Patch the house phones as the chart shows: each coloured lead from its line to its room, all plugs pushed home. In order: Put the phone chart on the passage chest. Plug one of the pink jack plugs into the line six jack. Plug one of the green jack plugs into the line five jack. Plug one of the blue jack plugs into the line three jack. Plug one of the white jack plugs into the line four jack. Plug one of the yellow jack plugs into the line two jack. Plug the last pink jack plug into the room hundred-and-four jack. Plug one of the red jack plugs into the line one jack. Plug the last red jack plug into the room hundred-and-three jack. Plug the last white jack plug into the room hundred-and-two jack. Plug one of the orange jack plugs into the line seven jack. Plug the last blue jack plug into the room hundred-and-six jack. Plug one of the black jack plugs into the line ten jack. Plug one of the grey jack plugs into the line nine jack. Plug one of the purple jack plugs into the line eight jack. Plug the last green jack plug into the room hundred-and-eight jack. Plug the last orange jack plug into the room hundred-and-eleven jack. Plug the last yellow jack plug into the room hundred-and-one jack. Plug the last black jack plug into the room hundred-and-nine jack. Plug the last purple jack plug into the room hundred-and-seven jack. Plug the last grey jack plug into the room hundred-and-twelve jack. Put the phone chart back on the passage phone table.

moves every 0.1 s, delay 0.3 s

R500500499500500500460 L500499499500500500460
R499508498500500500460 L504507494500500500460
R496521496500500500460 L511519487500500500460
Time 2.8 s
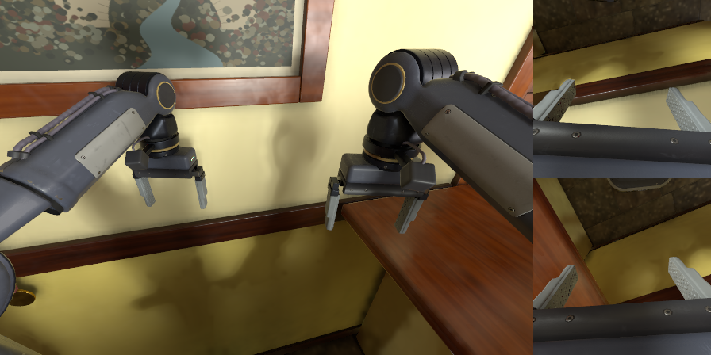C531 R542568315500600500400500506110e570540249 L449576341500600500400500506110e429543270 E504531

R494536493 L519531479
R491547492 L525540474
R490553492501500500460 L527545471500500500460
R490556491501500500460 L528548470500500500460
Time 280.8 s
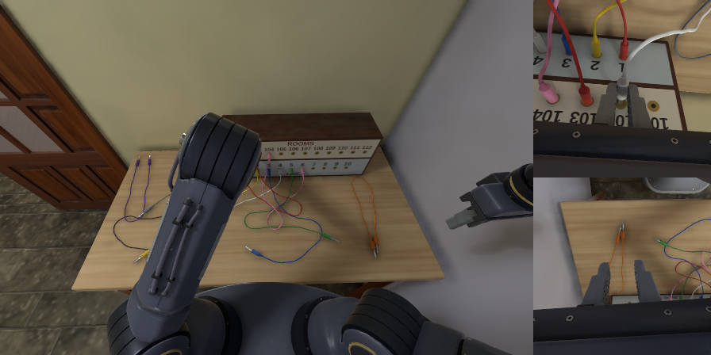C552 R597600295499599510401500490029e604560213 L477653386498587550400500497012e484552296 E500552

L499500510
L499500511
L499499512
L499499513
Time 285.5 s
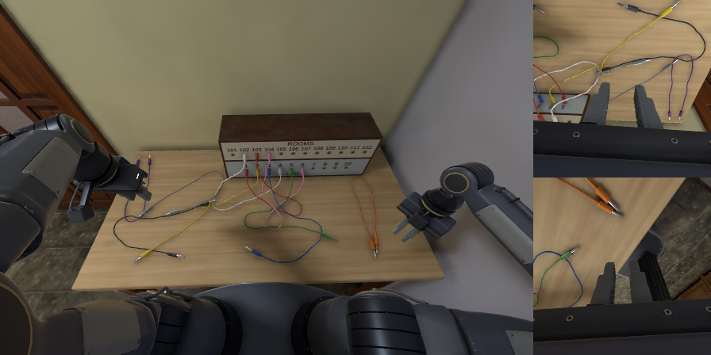C552 R594649309483598486564500423016e632597243 L419611316501598521400500503028e456530241 E500552

R500528508499462501500e500505526 L472482468495500500500e522504538
R501524507499467500500e500509521 L483489481e517504535
R501519505499475500500 L492495492e508503518
R500511502500484500500 L497499497
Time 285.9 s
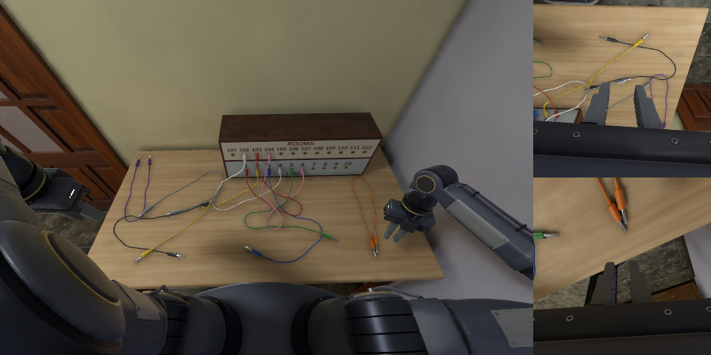C552 R595661312492597477595500468016e633600254 L404601298501599513400501503028e466531246 E500552

hold
R499500499
hold
hold
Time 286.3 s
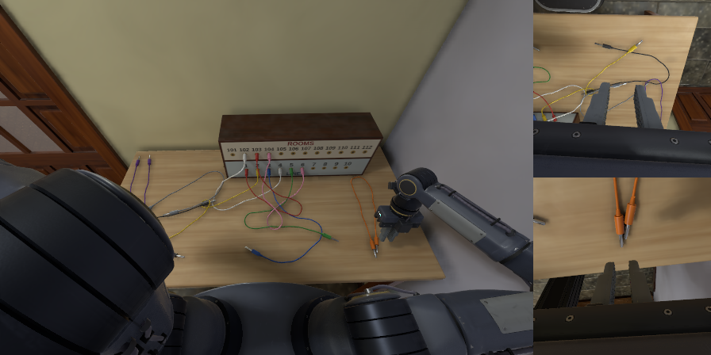C552 R595668314500597474600500500016e633603261 L401600295501599511400501504028e470532254 E500552

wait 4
R499509490
R499519481
R499528473
R498531471
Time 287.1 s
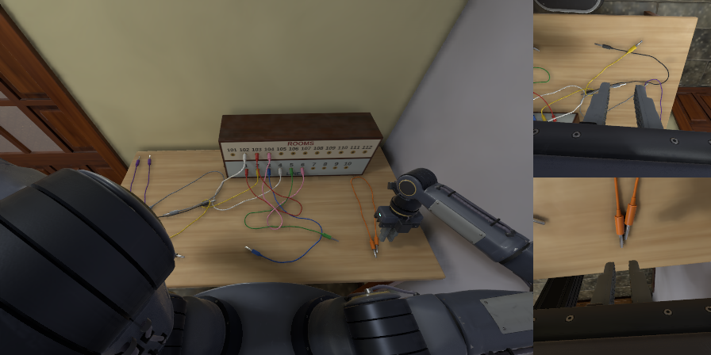C552 R595668314500597475600500500016e633603260 L401599295501599511400500504028e470532254 E500552

R498531474
R498527483500500499500e501508490
R499525490e500500500
R499522497e500503505
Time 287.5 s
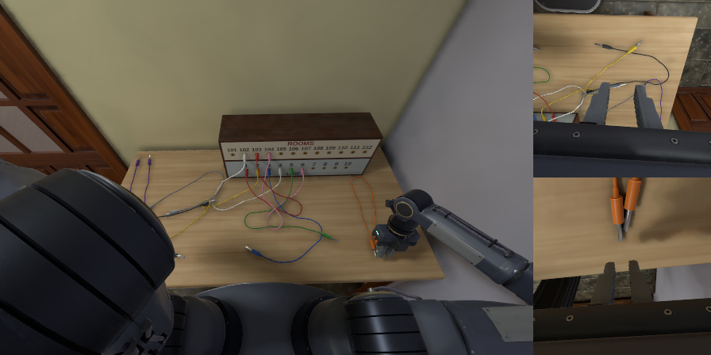C552 R595682302499597475600500500016e634609251 L401599295501599511400500504028e470532255 E500552

R500514506e500507509
R500506513e500507512
R500501516
R499500515
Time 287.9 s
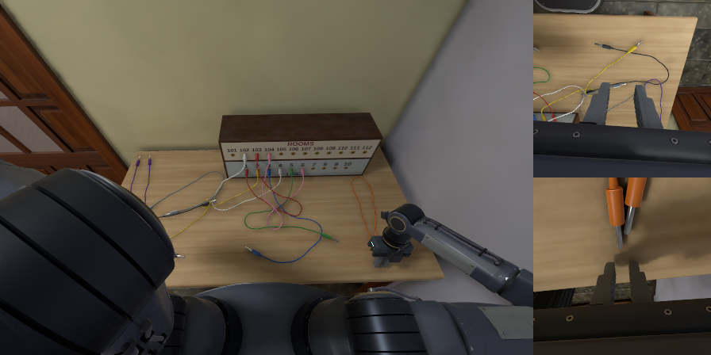C552 R595691300500597474600500500016e634610251 L401600295501599511400500504028e470531255 E500552

R499499509
R500499503500500500500
hold
R499499499
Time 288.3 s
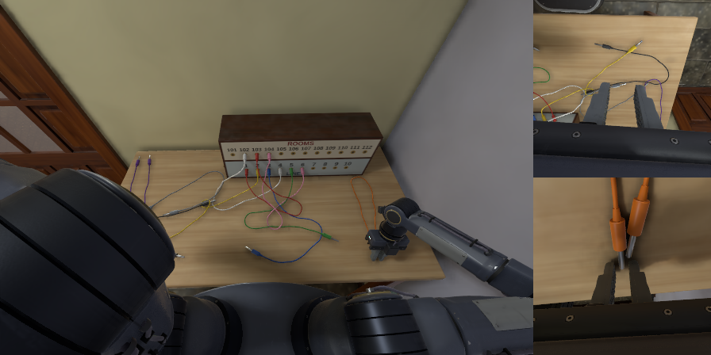C552 R595691306500597474600500500016e634612257 L401599295501599511400500504028e470532254 E500552

R499499499500500500484
hold
hold
hold
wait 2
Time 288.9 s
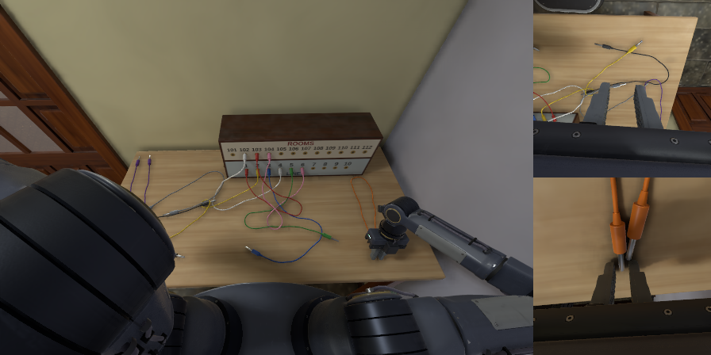C552 R595691307500597474600500500009e634612258 L401600295501599511400500504028e470532254 E500552

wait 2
R487496499
R475493499e498491516
R470495499e497488521
R474500498e497493519
R483502498
